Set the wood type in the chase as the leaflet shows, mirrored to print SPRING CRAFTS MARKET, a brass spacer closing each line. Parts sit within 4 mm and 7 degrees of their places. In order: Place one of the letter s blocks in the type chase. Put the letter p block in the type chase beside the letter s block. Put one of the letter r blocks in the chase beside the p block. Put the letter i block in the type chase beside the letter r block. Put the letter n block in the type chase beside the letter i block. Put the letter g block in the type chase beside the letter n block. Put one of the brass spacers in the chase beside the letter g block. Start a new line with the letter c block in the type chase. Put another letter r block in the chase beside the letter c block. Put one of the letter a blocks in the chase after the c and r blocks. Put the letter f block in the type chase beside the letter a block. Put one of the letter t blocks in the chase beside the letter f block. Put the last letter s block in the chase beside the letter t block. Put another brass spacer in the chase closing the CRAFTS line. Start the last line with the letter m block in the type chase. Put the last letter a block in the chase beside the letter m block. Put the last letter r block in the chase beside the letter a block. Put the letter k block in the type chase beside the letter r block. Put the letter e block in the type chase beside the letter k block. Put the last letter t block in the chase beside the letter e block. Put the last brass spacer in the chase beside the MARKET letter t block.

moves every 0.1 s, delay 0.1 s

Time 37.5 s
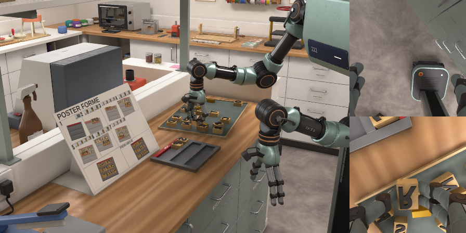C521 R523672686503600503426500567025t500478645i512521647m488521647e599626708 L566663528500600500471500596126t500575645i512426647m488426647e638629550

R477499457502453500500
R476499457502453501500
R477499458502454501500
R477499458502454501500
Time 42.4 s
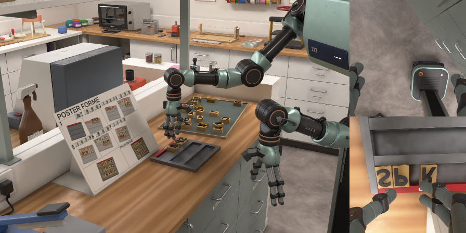C521 R499673657501600498453499412034t500474645i512525647m488525647e577615677 L566663528500600500471500596126t500575645i512426647m488426647e639629550

R508499560500497500500
R508499561500497500500
R507499559501497500500
R507499560501497500500
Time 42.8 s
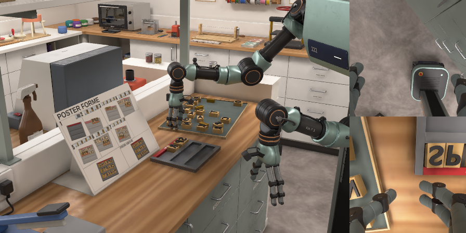C521 R502673682501600498457499410034t500474645i512525647m488525647e581618695 L566663528500600500471500596126t500575645i512426647m488426647e639629550

R507499560500497500500
R507499559500497500500
R508499560501497500500
R508499560501497500500
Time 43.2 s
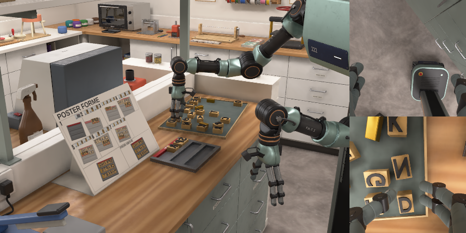C521 R505673708501600499461499408034t500474645i512525647m488525647e584615713 L566663528500600500471500596126t500575645i512426647m488426647e638629550

R507498558500497501500
R507498558500497501500
R507499554501497500500
R507499547501498500500
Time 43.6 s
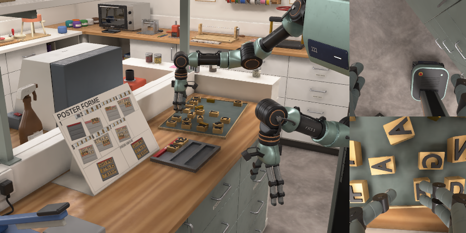C521 R507673733500600499465499406034t500474645i512525647m488525647e587608726 L566663528500600500471500596126t500575645i512426647m488426647e638629550

R505498537501498500500
R504498525
R503498517
R502499507
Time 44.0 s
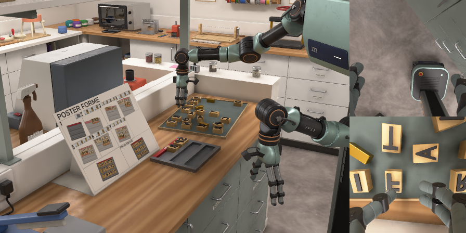C521 R509673750501600500468500405034t500474645i512525647m488525647e586603731 L566663528500600500471500596126t500575645i512426647m488426647e638629550

hold
hold
R502498499
hold
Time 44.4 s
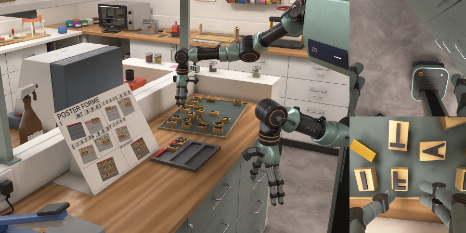C521 R510673752501600500468501405034t500474645i512525647m488525647e586602732 L566663528500600500471500596126t500575645i512426647m488426647e638629550

B499499500
B493493500
B483482499
B473472499
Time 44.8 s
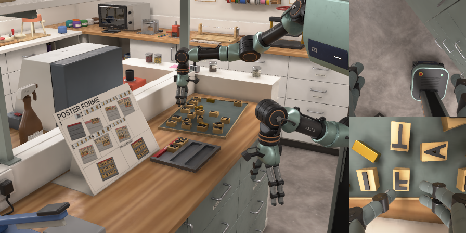C521 R510673753501600501468501405034t500474645i512525647m488525647e587602733 L566663529500600501471500596126t500575645i512426647m488426647e639629551

B469469499
B472472499
B483483499
hold
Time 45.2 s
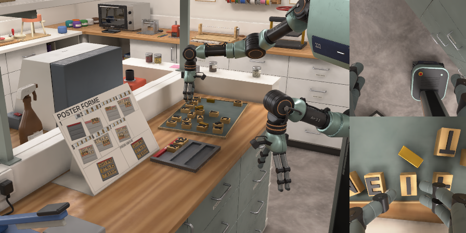C521 R520673772500600500468500405034t500474645i512525647m488525647e595602748 L576661548500600499471501596126t500575645i512426647m488426647e647629566

hold
hold
hold
hold
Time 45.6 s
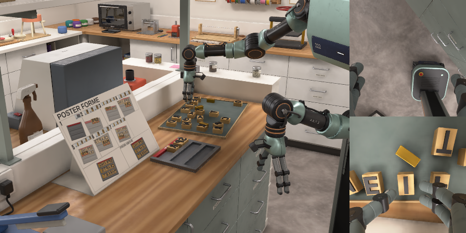C521 R518673768501600501468501405034t500474645i512525647m488525647e595602749 L574664544501600501471500596126t500575645i512426647m488426647e647629567

hold
hold
hold
hold
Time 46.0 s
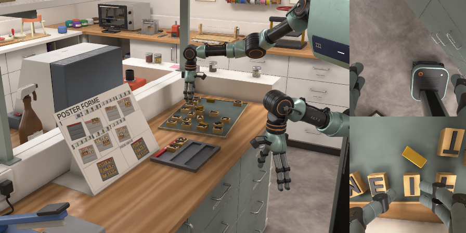C521 R520673771501600500467501405034t500474645i512525647m488525647e596602750 L575662547500600500471500596126t500575645i512426647m488426647e647629568

hold
R502505499t500499500i500501500m500501500
R502511499499500501500
R502515498
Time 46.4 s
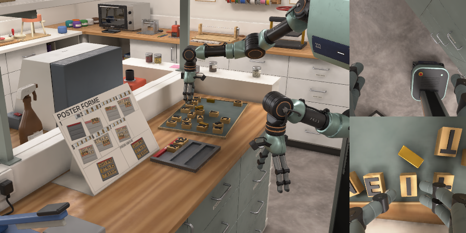C521 R519675770501600500468501405035t500474645i512525647m488525647e595603749 L575663546500600500471500596126t500575645i512426647m488426647e647629567

R501515498t500499500
R501513498
R501509499
R502505499
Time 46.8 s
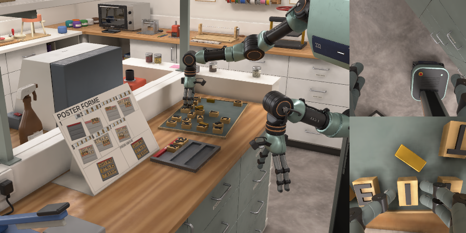C521 R519681769500600500468500405036t500473645i512526647m488526647e594604746 L575663546500600500471500596126t500575645i512426647m488426647e647629568

hold
R502499500
hold
hold
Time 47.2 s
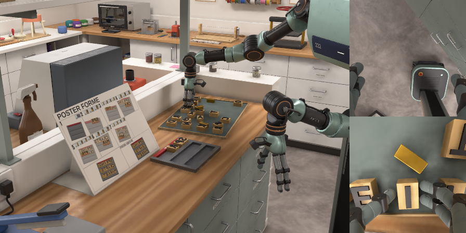C521 R519682769500600500468500405036t500473645i512526647m488526647e593604746 L575663546500600500471500596126t500575645i512426647m488426647e647629568

hold
R501498499
hold
R501498499
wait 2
R502498499
hold
Rt500505500i500494500m500495500
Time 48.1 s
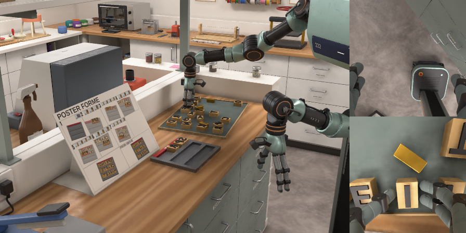C521 R519682769500600500468500405036t500473645i512526647m488526647e593604745 L575663546500600500471500596126t500575645i512426647m488426647e647629568

hold
R501499499t500505500m500495500
Rt500505500i500494500m500495500
Rt500501500i500499500m500499500
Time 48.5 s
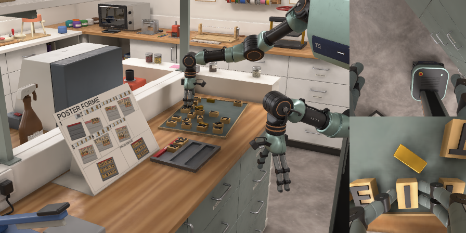C521 R519682769500600500468500405029t500476645i512522647m488522647e593604746 L575663546500600500471500596126t500575645i512426647m488426647e647629568

Rt500504499i500496499m500497499
Rt500508497i500494498m500494498
R502496500t500511496i500492497m500493497
R502491500
R502486500i500491497m500492498
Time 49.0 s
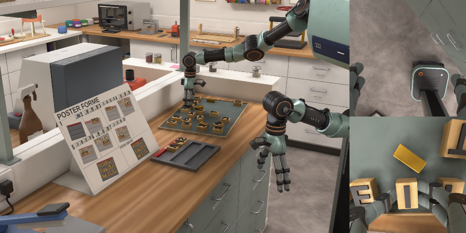C521 R519682769500600500468500405026t500478645i512520647m488521646e593604746 L575663546500600500471500596126t500575645i512426647m488426647e647629568

R502483499t500510497
R501481499
R501483496
R501486490
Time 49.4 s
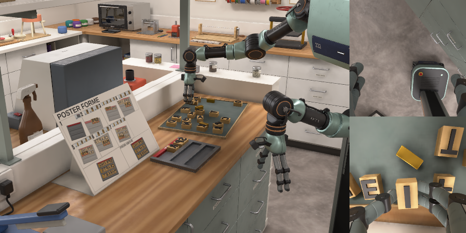C521 R519675769500600500468500405026t500478645i512520647m488521647e595603749 L575663546500600500471500596126t500575645i512426647m488426647e647629568

R500490480500501501500
R499494470
R498498458501502501500
R497499448501503501500
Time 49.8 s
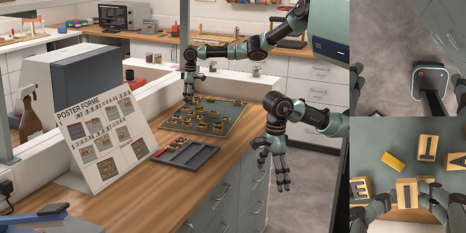C521 R518672760499600500466500406026t500478645i512520647m488521647e598605749 L575663546500600500471500596126t500575645i512426647m488426647e647629568

R496499440501503502500
R496499436500503502500
R496499434500503502500
R496499435500503502500
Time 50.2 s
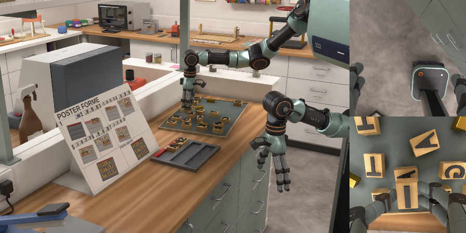C521 R516672734496600501462500407026t500478645i512520647m488521647e598613739 L575663546500600500471500596126t500575645i512426647m488426647e647629568

R496499435501503502500
R496499435501503502500
R496500434501503502500
R496499434501503503500
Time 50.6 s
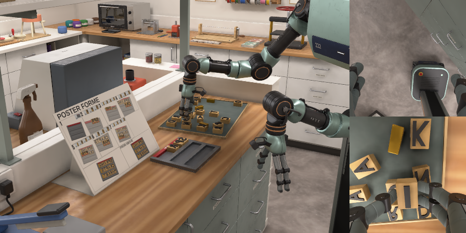C521 R514673707494600503458500409025t500478645i512520647m488521647e596620721 L575663546500600500471500596126t500575645i512426647m488426647e647629568

R496499434501503503500
R496499438501503502500
R496499444501503502500
R497500453
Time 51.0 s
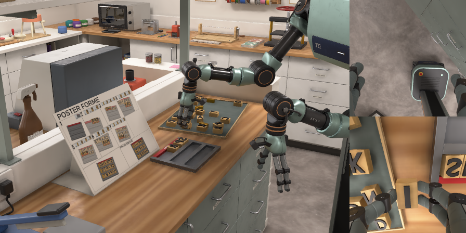C521 R511673680491599505454500411025t500478645i512520647m488521647e594622699 L575663546500600500471500596126t500575645i512426647m488426647e647629568

R499500466500502501500
R500499477
R500499488
R500499496500500501500
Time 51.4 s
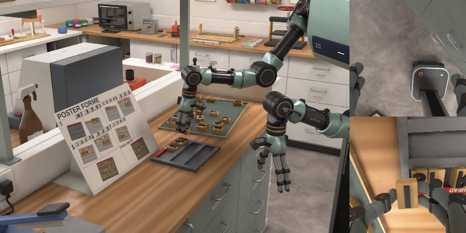C521 R510673666490599506452500413025t500478645i512520647m488521647e592619687 L575663546500600500471500596126t500575645i512426647m488426647e647629568

L501499501
hold
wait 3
R501500502
hold
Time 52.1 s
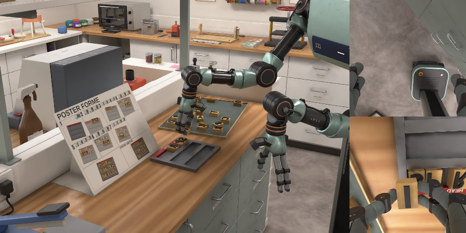C521 R510673666489599506452500413025t500478645i512520647m488521647e592619686 L575663546500600500471500596126t500575645i512426647m488426647e647629568

hold
R502499501
hold
hold
B506506500
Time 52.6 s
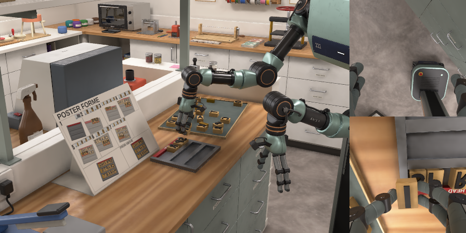C521 R510673666489599506452500413025t500478645i512520647m488521647e593619686 L575663546500600500471500596126t500575645i512426647m488426647e647629568

B516516499
B527528499
B535537499
B540542499
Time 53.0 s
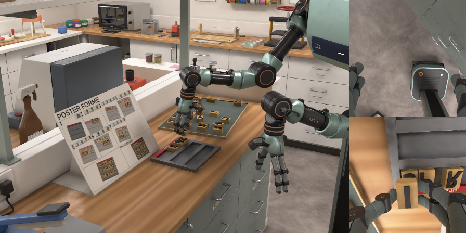C521 R507673661489599505451499413025t500478645i512520647m488521647e589619679 L571662541500600499471501596126t500575645i512426647m488426647e643629560

B541542498
B537538499
B529530499
B519519499
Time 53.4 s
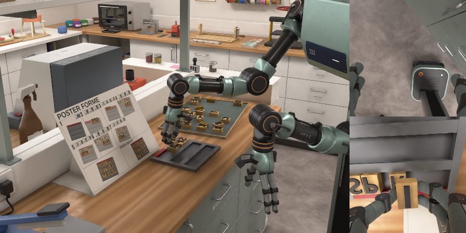C521 R495674637489599507451500413025t500478645i512520647m488521647e578619658 L559664517500600501472500596126t500575645i512426647m488426647e632629539

B508508499
hold
hold
hold
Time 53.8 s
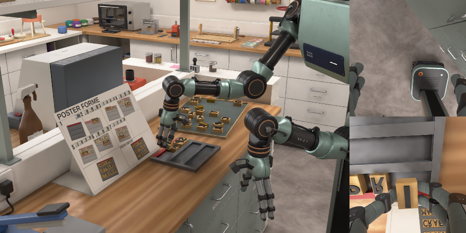C521 R492673632489599507451500413025t500478645i512520647m488521647e575620652 L555663511500600501472500596126t500575645i512426647m488426647e629629533

hold
hold
hold
hold
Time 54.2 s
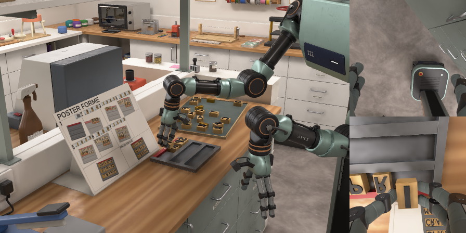C521 R492673633489599506451500413025t500478645i512520647m488521647e575619652 L556663512500600500472500596126t500575645i512426647m488426647e629629533

hold
hold
hold
R498501499499501500500
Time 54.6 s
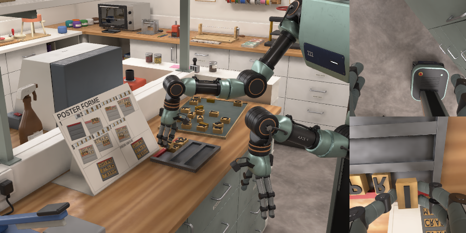C521 R492673633489599506451500413025t500478645i512520647m488521647e575619652 L556663512500600500472500596126t500575645i512426647m488426647e629629533

R496504498
R498509499499501499500
R500512500
R501513500
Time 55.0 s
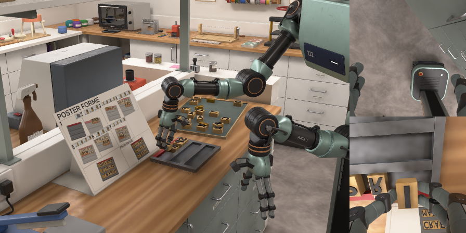C521 R491676632490599505450499413025t500478645i512520647m488521647e574618652 L556663512500600500472500596126t500575645i512426647m488426647e629629533

R502512500
R503508499
R503503499
R501502500497500496500
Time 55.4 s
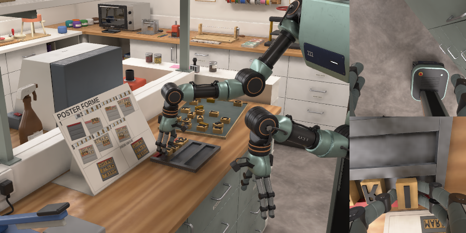C521 R491681632490599505450499414025t500478645i512520647m488521647e573618652 L556663512500600500472500596126t500575645i512426647m488426647e629629533

R500503503495500492500
R501504505495500492500
R503503508497500495500
R505501510
